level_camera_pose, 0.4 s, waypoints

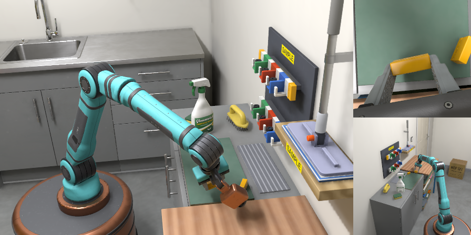R 88 859 1147, 14 89 44, 93 -27 25, 51. Base. Camera 1730, -2 46 89, 100 5 0
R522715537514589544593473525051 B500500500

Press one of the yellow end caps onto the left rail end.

R521715544534574558544433560041
